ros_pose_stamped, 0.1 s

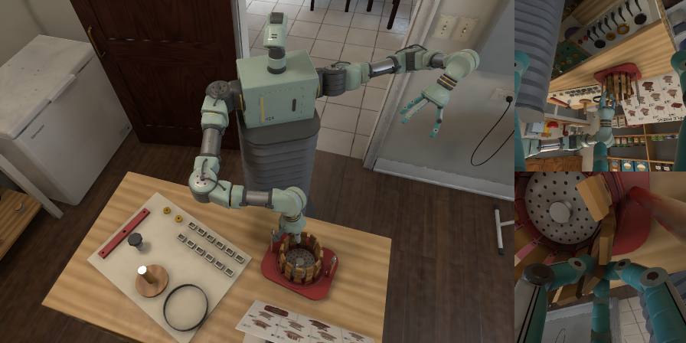R 503 -38 135, 2 7 -100, -99 -17 -3, 5, tips 0 -15 147, 4 6 143, -7 6 144. L 257 467 362, 22 -54 -82, 65 71 -29, 142, tips 0 82 147, 71 -41 147, -71 -41 147. Base. Camera 1009 -220 1279, -58 7 -81, 18 98 -4
right_pose: {position: {x: 0.5025, y: -0.0378, z: 0.1348}, orientation: {x: -0.763, y: 0.645, z: 0.016, w: 0.031}}
right_gripper: {position: 0.0052}
right_thumb: {thumb_x: 0.0000, thumb_y: -0.0155, thumb_z: 0.1471}
right_index: {index_x: 0.0045, index_y: 0.0056, index_z: 0.1430}
right_middle: {middle_x: -0.0073, middle_y: 0.0055, middle_z: 0.1435}
left_pose: {position: {x: 0.2569, y: 0.4675, z: 0.3624}, orientation: {x: 0.308, y: 0.902, z: -0.229, w: 0.199}}
left_gripper: {position: 0.1421}
left_thumb: {thumb_x: 0.0000, thumb_y: 0.0820, thumb_z: 0.1466}
left_index: {index_x: 0.0711, index_y: -0.0410, index_z: 0.1465}
left_middle: {middle_x: -0.0711, middle_y: -0.0410, middle_z: 0.1465}
base: {forward: 0.0000, left: 0.0000, turn_left: 0.000}

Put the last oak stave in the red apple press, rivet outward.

right_pose: {position: {x: 0.5028, y: -0.0379, z: 0.1299}, orientation: {x: -0.763, y: 0.645, z: 0.015, w: 0.032}}
right_gripper: {position: 0.0005}
right_thumb: {thumb_x: 0.0000, thumb_y: -0.0033, thumb_z: 0.1417}
right_index: {index_x: -0.0008, index_y: -0.0005, index_z: 0.1394}
right_middle: {middle_x: -0.0009, middle_y: 0.0004, middle_z: 0.1398}
left_pose: {position: {x: 0.2567, y: 0.4674, z: 0.3624}, orientation: {x: 0.308, y: 0.902, z: -0.229, w: 0.199}}
